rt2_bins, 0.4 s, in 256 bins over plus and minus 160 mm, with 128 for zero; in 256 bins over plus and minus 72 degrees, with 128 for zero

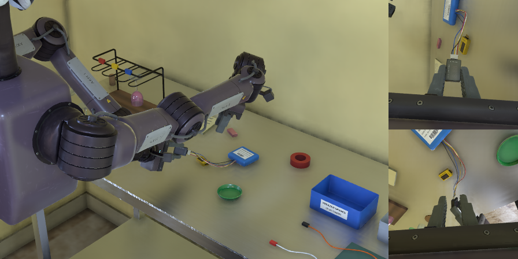R 683 -46 157, -13 35 -93, -71 -68 -16, 22. L 605 48 71, 90 -2 -43, -43 -3 -90, 24. Camera -547 -1046 1067, 64 58 -50, 66 -75 -1

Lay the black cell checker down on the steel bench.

0 129 127 129 128 128 128 205 130 135 118 93 155 128 255
